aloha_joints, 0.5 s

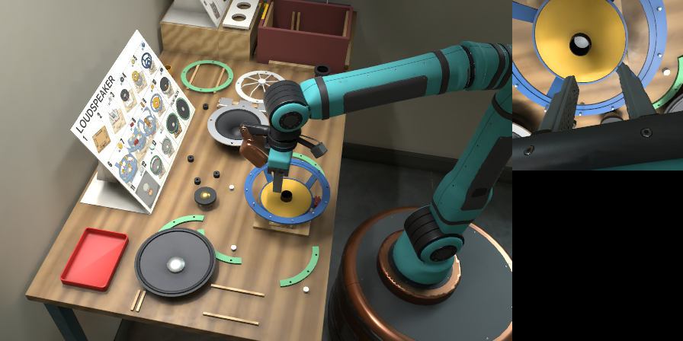R joints -21 -10 110 0 80 20, 518 172 964, 0 0 -100, 0 100 0, 44. Base. Camera 448 965 1848, 11 -67 -73, -98 -18 3
[-0.359, -0.181, 1.915, 0.001, 1.401, 0.356, 0.40, 0.000, 0.000, 0.000]

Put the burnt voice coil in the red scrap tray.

[-0.338, -0.213, 2.030, -0.002, 1.324, 0.336, 0.40, 0.000, 0.000, 0.000]
